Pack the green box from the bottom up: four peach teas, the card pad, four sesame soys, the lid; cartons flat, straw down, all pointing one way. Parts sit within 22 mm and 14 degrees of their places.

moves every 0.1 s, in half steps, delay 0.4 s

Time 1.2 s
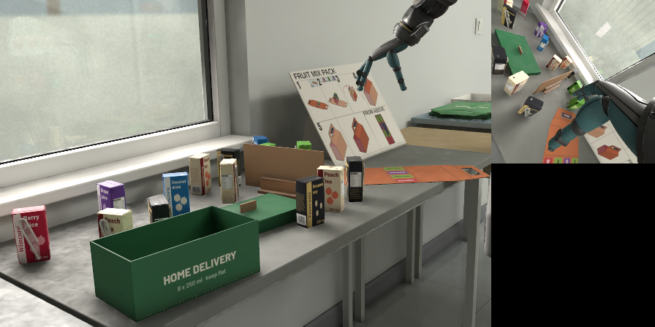C513 R574534589500600500408500539081t513490603i518589604m503590605e629467513

hold
Rm500499500
Ri498500500m500484499
Ri496500500m500463488
Ri496500500m501452468
Ri497500500m502463463
Rm501483472
Rm501496487
Rm500498494
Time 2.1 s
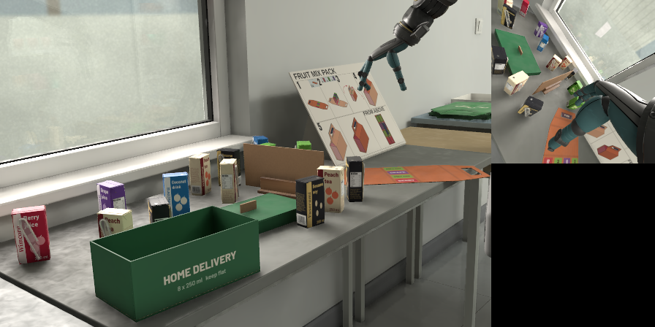C513 R574534589500600500408500539074t513490603i515589604m503563600e629467513

Rm500500496
R496502507499504502500t500506501i500495501m500500497
R491506516496512502500t500511501i500489501
R482516537491528508500t500508501i500492501
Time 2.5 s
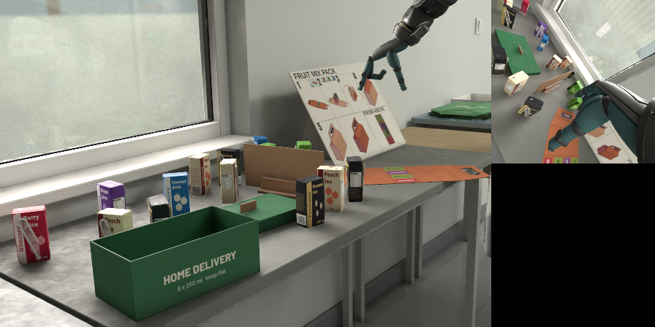C513 R574534589500600500408500539061t513490603i513589604m505537566e629467513

R472526555485544511500t500506500i500494500
R463532574481556516500t500503501i500496501
R458536583480562517500t500513501i500486501m500500498
R457538587480566520500t500504500i500495500m500500499
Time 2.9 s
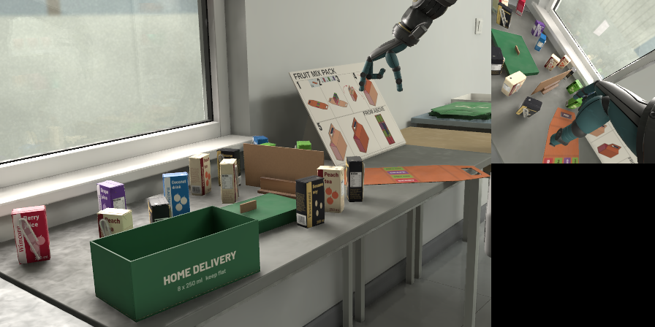C513 R573534591499600499409500542049t513497604i513581605m505537563e629467514

R457540587483568523500t500512500i500489500m500500498
R457540584486570525500t500495499i500507499m500500501
R457540584488570526500
R457538584491568526500
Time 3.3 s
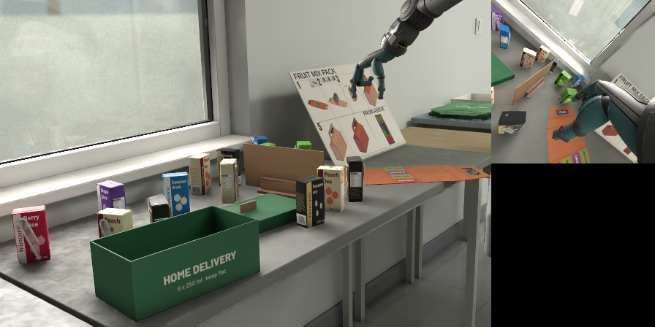C513 R567540603488599489428499570036t513505605i513571606m505537562e627471523

R457538584494568529500
R457540581497568529500
R458540580498570530500
R458538577501566527500
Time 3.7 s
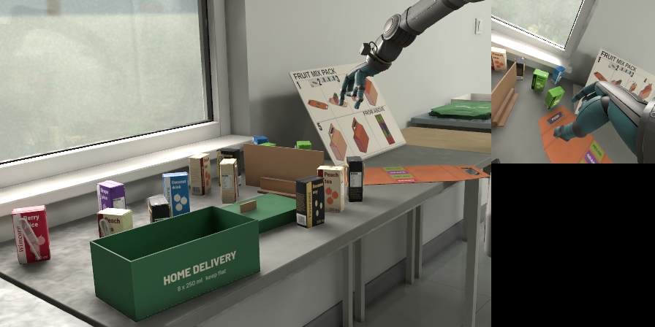C513 R559547618469594488463499593039t513504605i513575605m505536562e620478532

R460536574504562527500
R465528559506552521500
R475520542505538515500
R483508523503522508500
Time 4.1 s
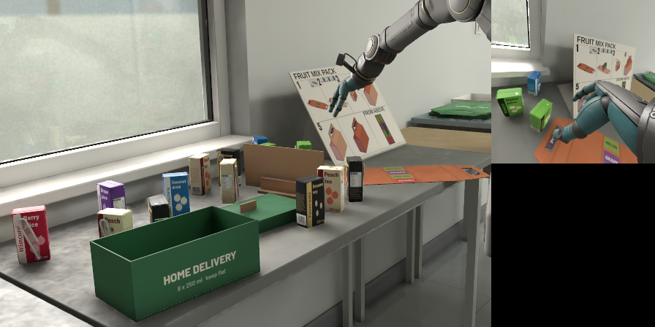C513 R551554633451587502504500600042t513502604i513577605m505537562e608487538

hold
R497500503
hold
hold
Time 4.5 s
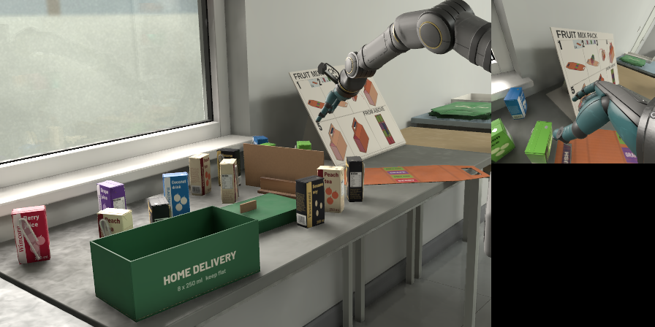C513 R545559643444581519532500595042t513502604i513577605m505537562e594500539

B501501500
B504505500
B511512500
B519522500
B527531500
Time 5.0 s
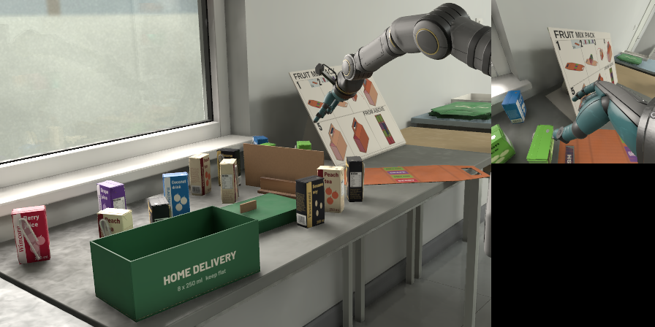C513 R544559644444580520534500594042t513502604i513577605m505537562e592503539

B534538500
B540544500
B544549499
B547553499
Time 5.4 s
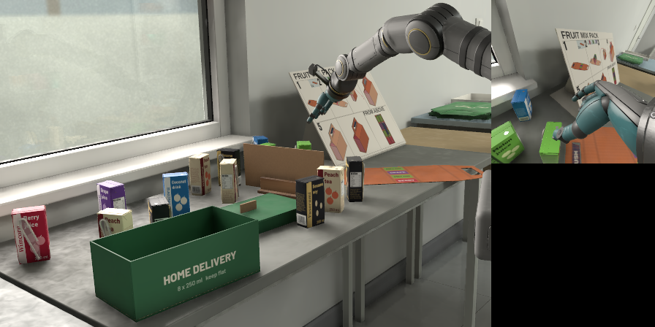C513 R538559641444580520534500594042t513502604i513577605m505537562e587503536

B548554500
B548555500
R500500500 B547553500
B545550500
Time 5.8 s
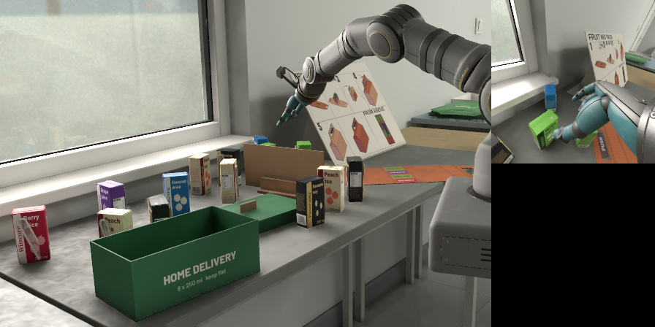C513 R516559630444580520534500594042t513502604i513577605m505537562e567503527

B540545500
B535540500
B528533500
B522524500
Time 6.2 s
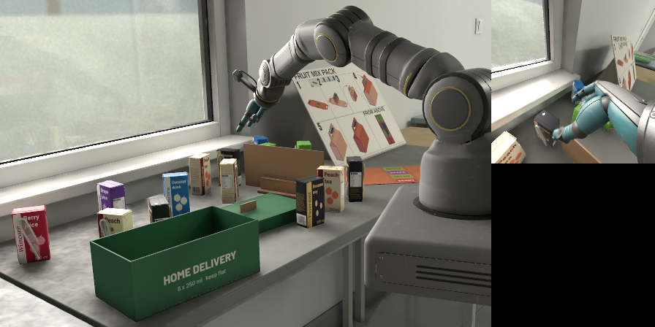C513 R490559618444580521534500594042t513502604i513577605m505537562e541503514

B513515499
hold
hold
hold
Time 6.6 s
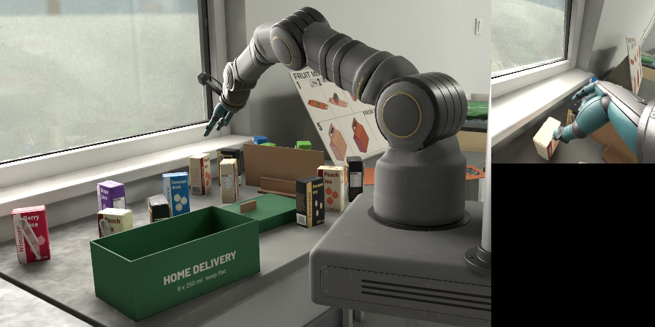C513 R472559609444580521534500594042t513502604i513577605m505537562e522503505

hold
hold
R497506500
R496516499500502500500
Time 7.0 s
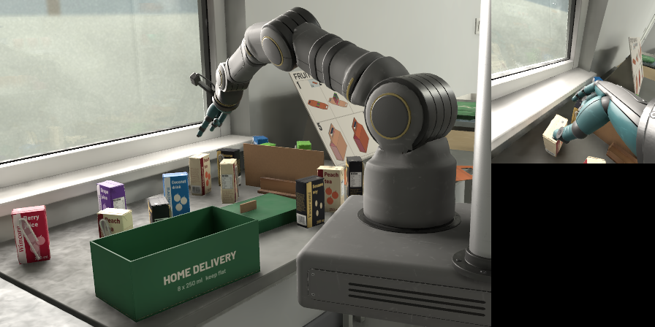C513 R469559608444580521535500594042t513502604i513577605m505537562e517503502

R488534498500504500500
R484550497500508500500
R484560497
R486564498502506501500
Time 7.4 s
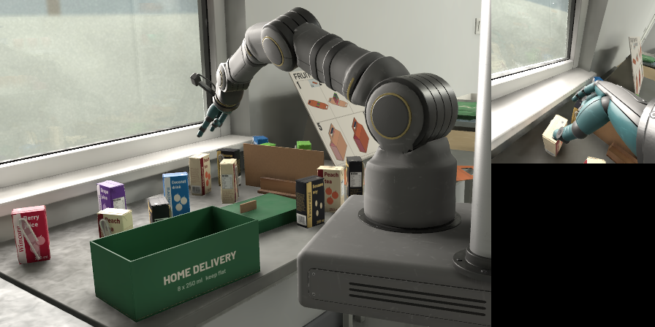C513 R469559608444580521535500594042t513502604i513577605m505537562e517503502

R493560499
R496552499
R500536500
R500524500
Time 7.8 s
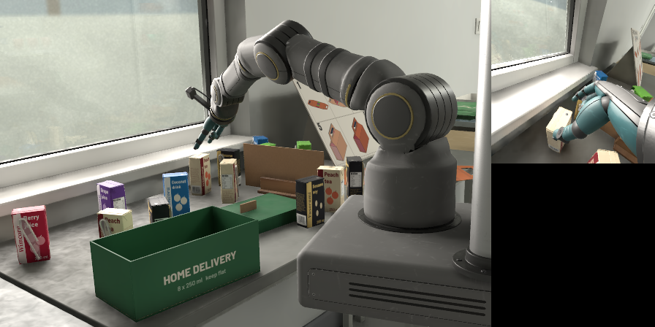C513 R467568608445580523538500592042t513502604i513577605m505537562e514508502

R500510500
hold
hold
hold
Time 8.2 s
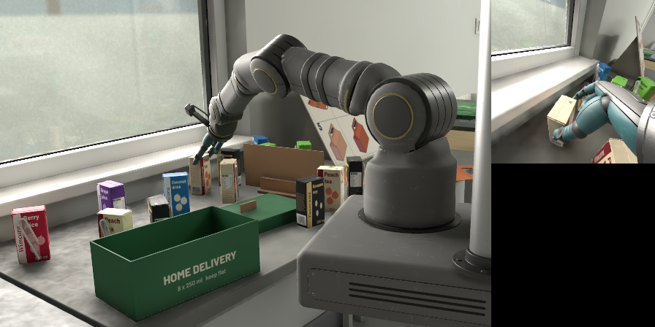C513 R466577607444580524539500592042t513502604i513577605m505537562e512514503

R500504500t500505500i500494500
R500508500
R500508500t500505500i500494500
R500504500t500504500i500501500
Ri500495500
Rt500512500i500486500m500500498
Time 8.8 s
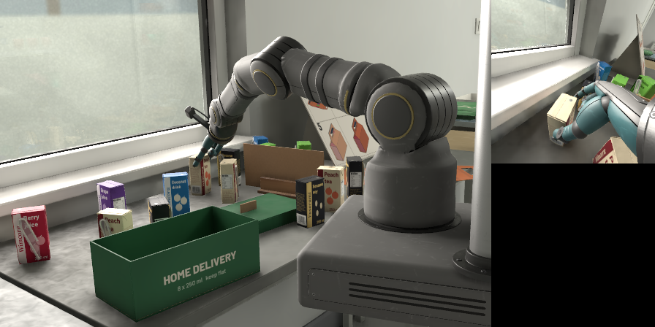C513 R466578607444580524539500592041t513502604i513576605m505537562e512515503

Rt500519498i501478497m500500497
R500498500t500520498i501479497
R500488500t501522497i502478496m500500497
R500470500498498499500m500500497
R500430500498494493500
R500392500496490489500m500500497
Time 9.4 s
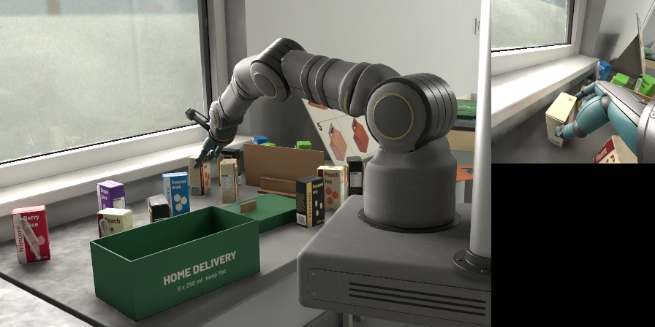C513 R466579607444580524539500592034t513507605i513570605m505537561e512516503

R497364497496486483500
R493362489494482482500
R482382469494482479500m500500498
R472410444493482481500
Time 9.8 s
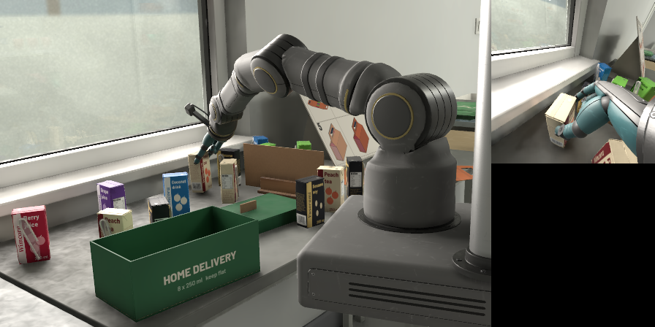C513 R466574607445581522538500593033t513507605i513569605m505537557e513513503

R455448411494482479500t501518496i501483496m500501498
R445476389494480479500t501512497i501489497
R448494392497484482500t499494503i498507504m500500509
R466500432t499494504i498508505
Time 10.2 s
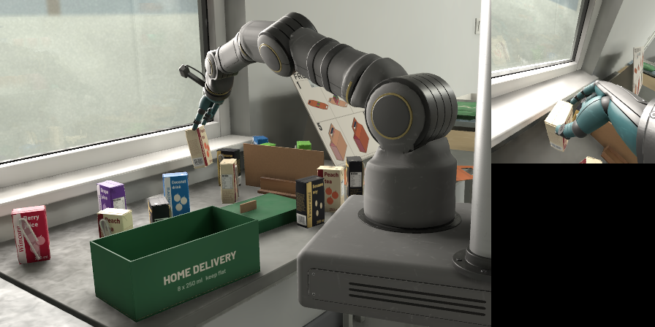C513 R465552605452586515529499596018t513517604i514558604m505537555e516504502

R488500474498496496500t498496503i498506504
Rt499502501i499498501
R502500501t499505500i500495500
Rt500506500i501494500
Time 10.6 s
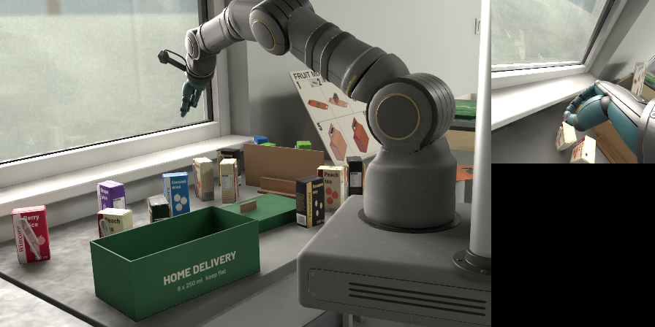C513 R457545588462592508518499598000t514532601i515544602m505537555e512494491

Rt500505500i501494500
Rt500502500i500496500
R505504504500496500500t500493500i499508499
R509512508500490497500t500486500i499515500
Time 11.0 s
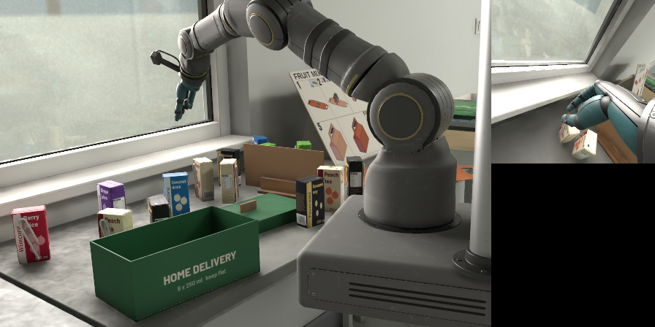C513 R456545585463593506516499599002t513529605i513549606m505537562e512493489

R518528518501478493500t500482500i499520500
R528544529499466489500t500481500i499520500
R540560539500454484500t500481500i500519500
R546568545501446483500t500485499i500514499
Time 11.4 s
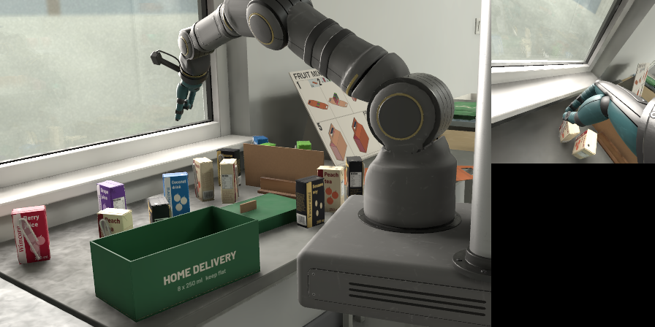C513 R456545585463593506516499599000t513532605i514545606m505537563e512493489

R545568543503446484500
R540560539502450486500t500496500
R532546530501462490500i500501500
R523532519501474493500
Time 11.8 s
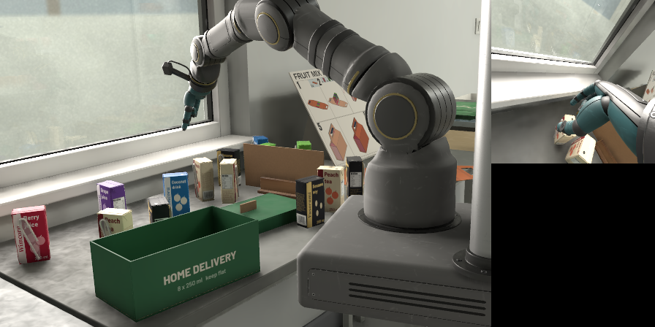C513 R460552589469595500498499600030t513511605i512569606m505537563e516495495

R512518510501486496500
hold
hold
hold
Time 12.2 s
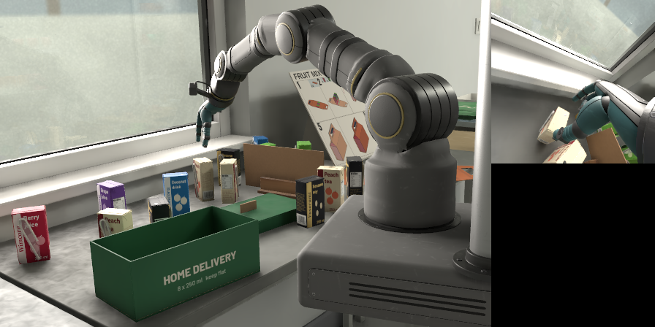C513 R468564595479597493468500595043t512501605i513577605m505537563e524502507

R500504500
R500514500
R500530500
R500542500
R500546500
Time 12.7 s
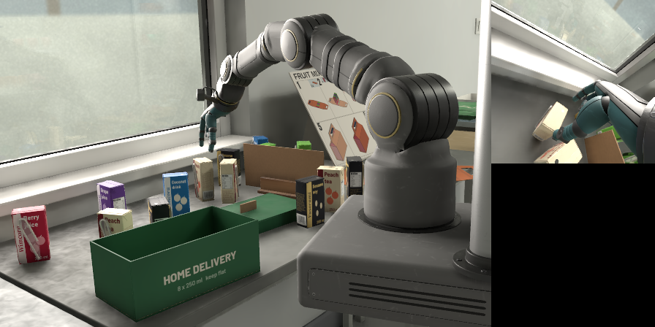C513 R469566597481598492462500592043t513501605i513577605m505537563e525504509

R500546500500498500500
R500536500
R500524500
hold
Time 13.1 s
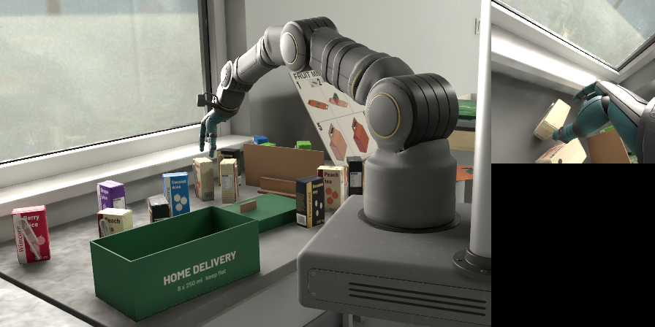C513 R469570597481598492462500593043t513501605i513577605m505537563e525506510

R498504499
hold
hold
R500498500
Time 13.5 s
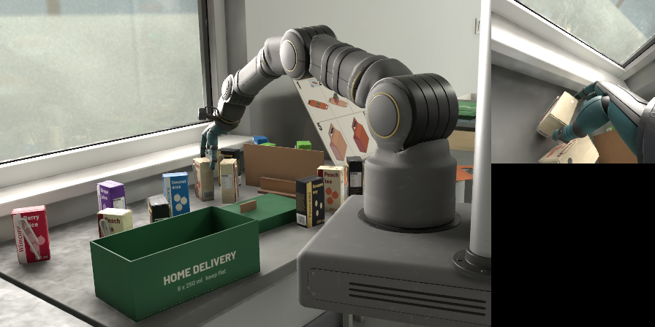C513 R469577597481598492461500592043t513501605i513577605m505537563e525509511

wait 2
R500498500
hold
R500498500
hold
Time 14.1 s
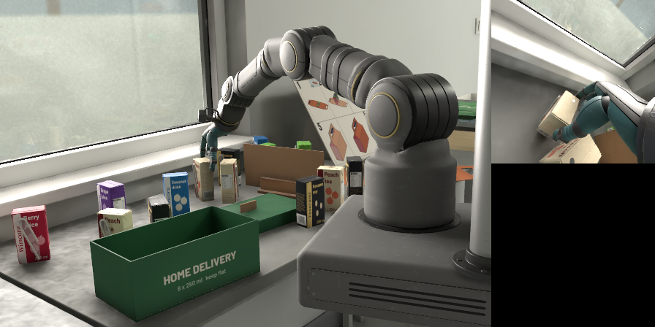C513 R469578597481598492461500592043t513501605i513577605m505537563e525509511

R500498500
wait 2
R500504500t500503500i500495500
R500508500
Ri500495500
Rt500503500i500495500
Ri500495500
Ri500499500
Rt500505500i500493500m500500499
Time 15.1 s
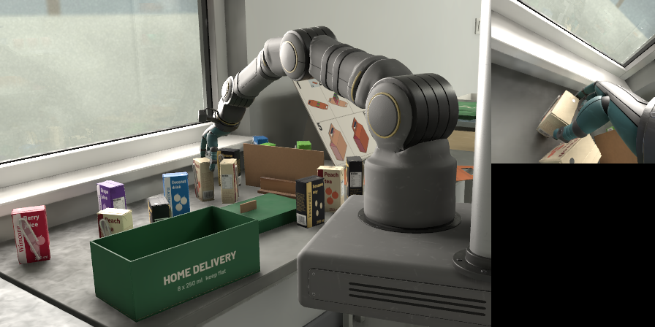C513 R469578597481598492461500592040t513503605i513574605m505537563e525510511

R500498500t501514500i501486499m500500497
R500486500t501520498i502479497
R500468500t501520498m500500497
R500428500t501522497i502479496m500500497
R500390497
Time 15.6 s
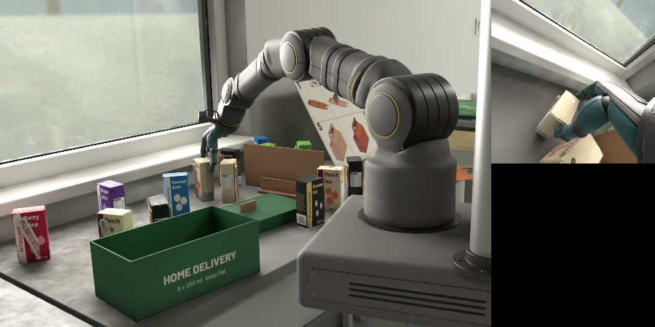C513 R469578597481598492461500592036t513505605i513570605m505537562e525510511

R498364493501498498500m500500497
R493362484503494497500
R480384462506484490500
R465414436510474482500m500500498
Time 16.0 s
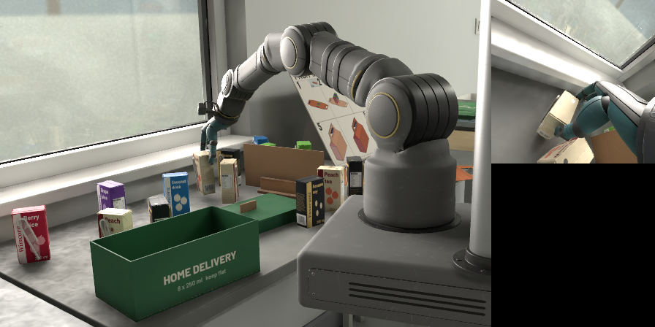C513 R469571597481598492461500592034t513507605i513569605m505537558e525508510

R447452405516462472500
R435482382522454469500
R428502362527446465500m500501498
R426510355530442465500
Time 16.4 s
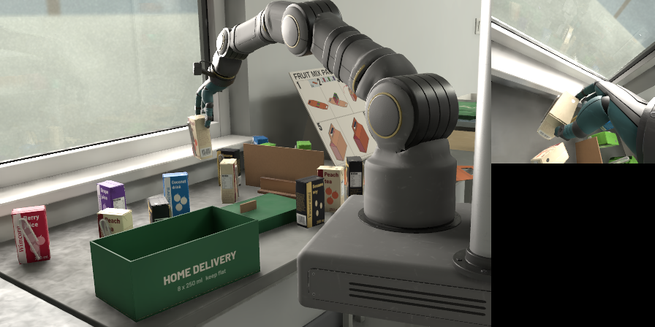C513 R467549593485599493456499590034t513506605i513569605m505537556e526498506

R426512353533442468500
R428514354536444470500
R432520361535446475500
R438532373534450479500
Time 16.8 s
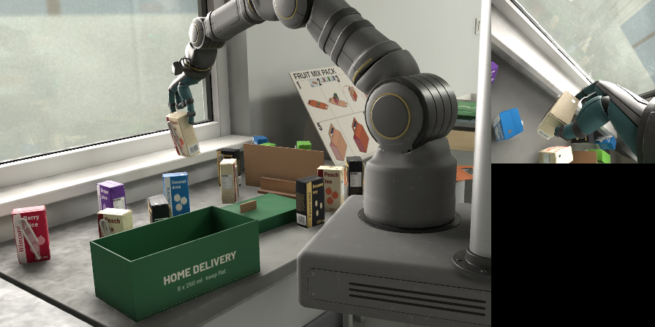C513 R457546573504600506433498574034t513506605i513569605m505538554e523487494

R451558400527460484500
R463586426519470490500
R481614458511484493500
R491626479504492498500
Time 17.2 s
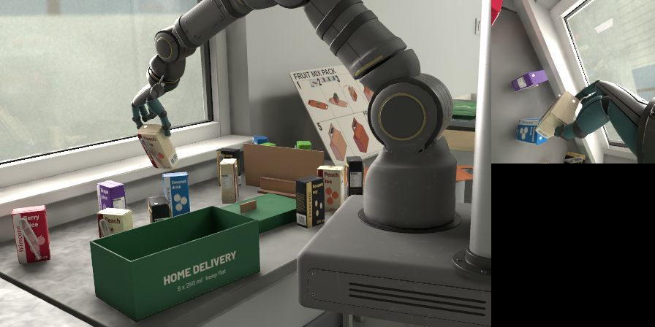C513 R445549548515594531411499546034t513506605i513569605m505538553e520479478

R498612493500498500500
R498586493493500502500
R496554483485500505500
R492536475474500509500
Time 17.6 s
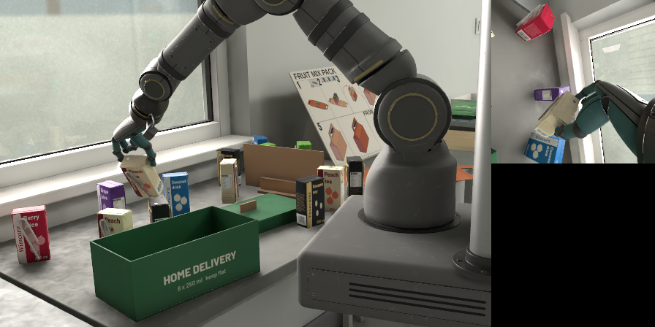C513 R439564536514589544405500530034t513506605i513569605m505538553e513481469

R492526469468500510500
R490526468464500511500
R490528468462500510500
R491530471460500513500
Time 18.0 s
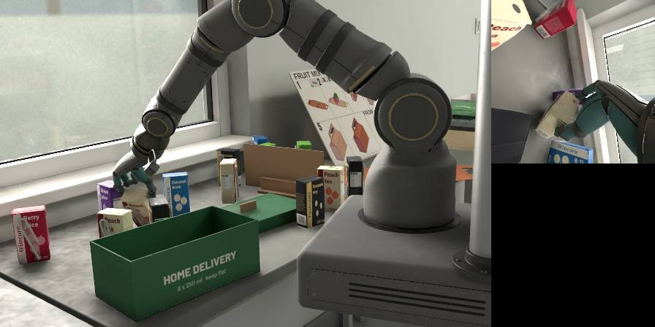C513 R438579534513591540405500530034t513506605i513568605m505538553e507488469

R492534475450500515500
R496536480442500519500
R496530489445500519500
R497520495454500516500
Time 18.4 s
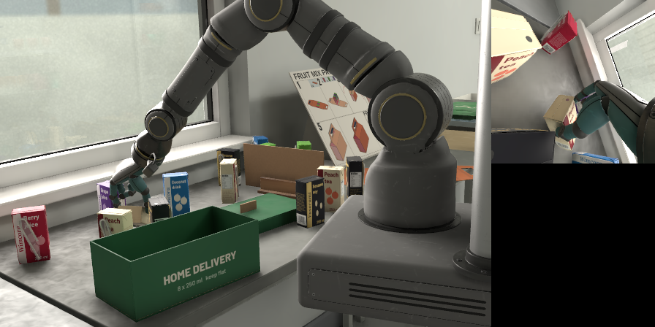C513 R437583528507597523405500530034t511506604i513568605m505538553e511488481

R497510497472500511500t504521498
R500506497485500505500
hold
hold
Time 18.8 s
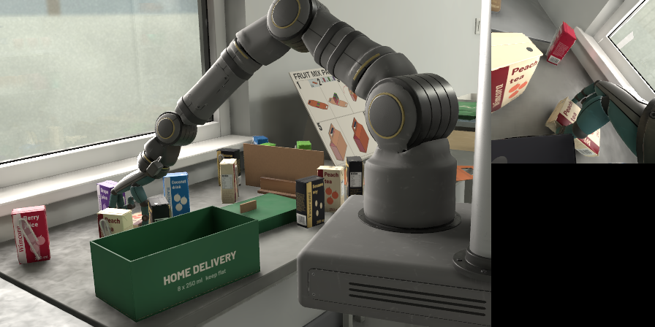C513 R435590523497599489405501530034t511506604i512568605m505538553e520495500

hold
R500494500
R500482500
R500456500500506500500
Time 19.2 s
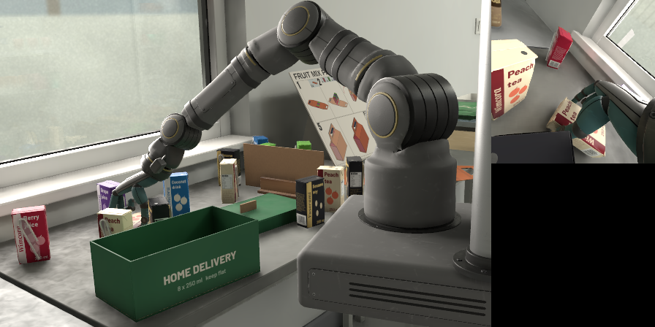C513 R435591522494598480405500530035t511506605i512568605m505538553e525501507

R500432497501514498500
R500406497503534497500
R501390496504554495500
R501378498505568497500
R501372496505572497500
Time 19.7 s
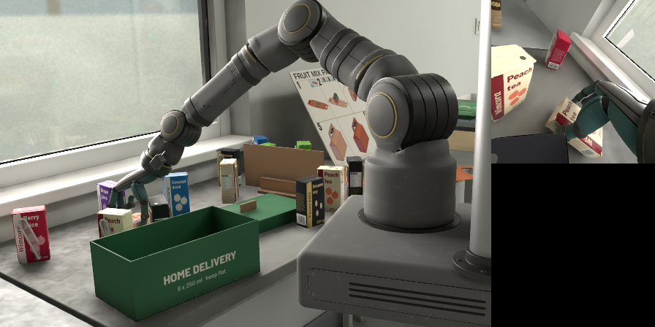C513 R435588522494598480405500530035t512506605i512568605m505538553e525499506

R502378488505574497500
R505392475505574494500
R511416457505576494500
R516438438504576493500
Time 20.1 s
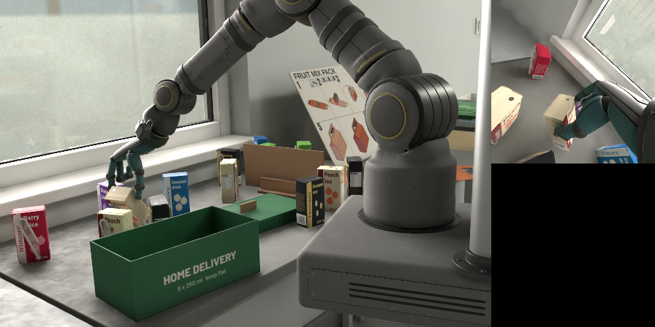C513 R435571522491598484416501555035t513506605i513568605m505538553e523483489

R523464414504576493500
R527484397505574491500
R531500384503574490500
R532506380503574490500
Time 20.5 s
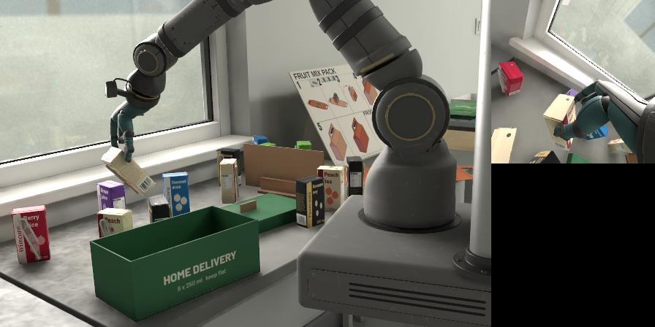C513 R436552518489599491448502585035t514506605i513568605m505538553e520475466

R532508380501574490500
R533510378501574490500e474528457
R533510378499574492500
R530512381498574490500
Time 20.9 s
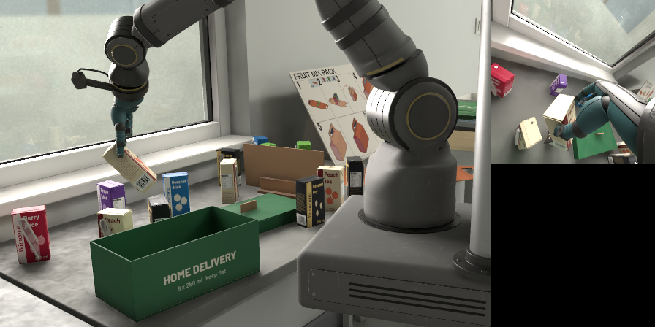C513 R440548502490600497491502600035t514506605i513568605m505538553e520475452

R527520397497570492500
R522532419497564492500
R515538452497548495500
R507536480498534496500
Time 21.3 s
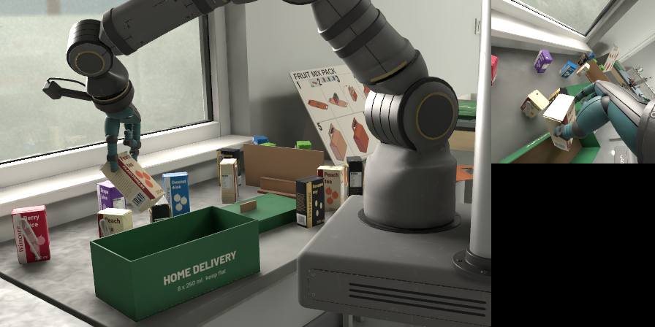C513 R446549480495600501535501594035t514506605i513568605m505538553e516479444

R503524497
R500510503498508499500t500522497
R500502503
hold
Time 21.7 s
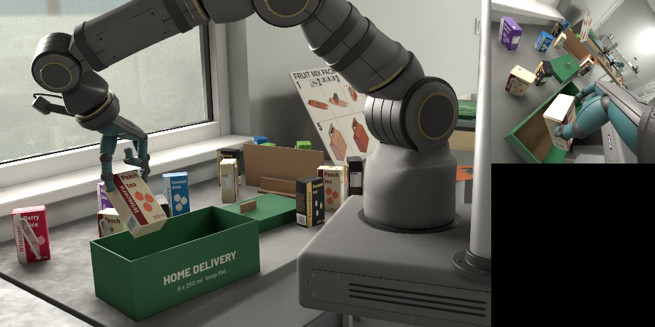C513 R450554465499600501568500573035t514506605i513568605m505538553e510485439

hold
hold
hold
hold
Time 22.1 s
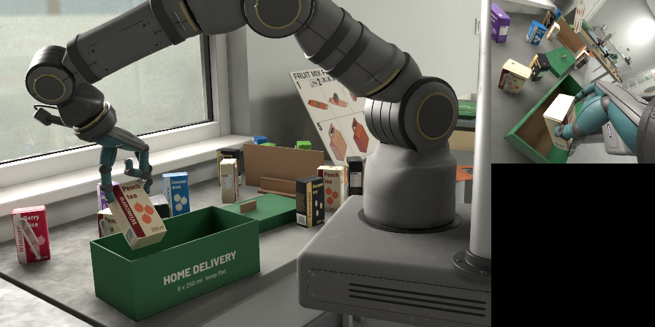C513 R451557464500600500574500568035t513506605i513568605m505538553e508488440

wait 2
R507502501
R513508498
R514532493
R511556493
R507576495
R505580497
R504576498
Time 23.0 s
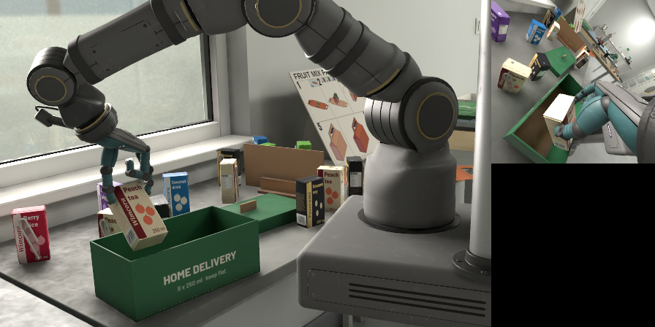C513 R451558464500600500574500568034t513506605i513568605m505538553e509487439

R502568501
R495554509t499521498
R491544513
R486536517
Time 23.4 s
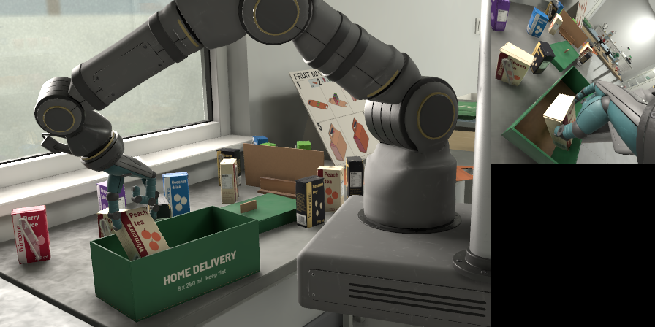C513 R453569463500600500574500568034t513506605i513568605m505538553e507490438

R486536517
R487534515
R490532515
R491522511
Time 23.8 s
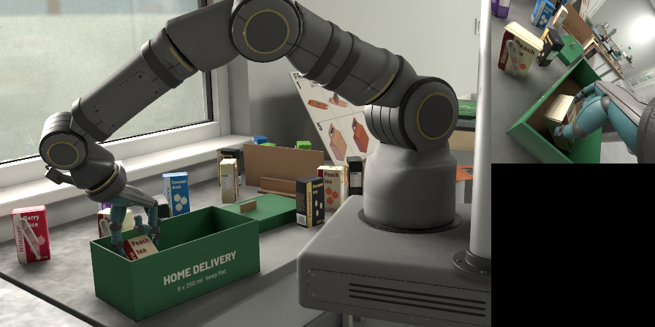C513 R452580464500600500574500568035t512506605i513568605m505538553e503496437

R495516509
Rt502522498
hold
hold
